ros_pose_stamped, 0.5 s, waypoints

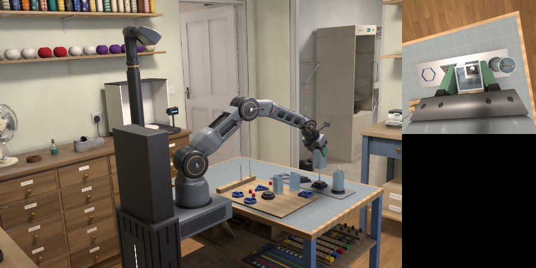R 720 -170 181, 57 -5 -82, -6 -100 2, 45. Base. Camera -852 -1131 695, 64 74 -22, 75 -66 -6
pose: {position: {x: 0.7198, y: -0.1702, z: 0.1815}, orientation: {x: 0.954, y: -0.025, z: 0.299, w: 0.017}}
gripper: {position: 0.0447}
base: {forward: 0.0000, left: 0.0000, turn_left: 0.000}

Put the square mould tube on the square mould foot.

pose: {position: {x: 0.7194, y: -0.1707, z: 0.1183}, orientation: {x: 0.954, y: -0.024, z: 0.299, w: 0.017}}
gripper: {position: 0.0390}
base: {forward: -0.0001, left: 0.0000, turn_left: 0.000}
